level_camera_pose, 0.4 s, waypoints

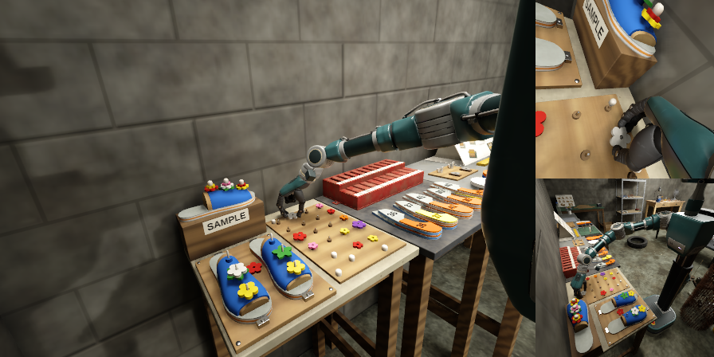R 45 391 765, 1 100 0, -95 1 32, 29, tips 15 25 124, 24 69 125, 6 69 125, -10 40 62, -21 39 56. Base. Camera 419, -3 32 95, 99 10 0
R511598441501600500405501532029t500500500i500500500m500500500r500500500l500500500 B500500500

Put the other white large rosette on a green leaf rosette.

R511595441501600500405501531014t501510498i499494499m500494499r500500496l500500498
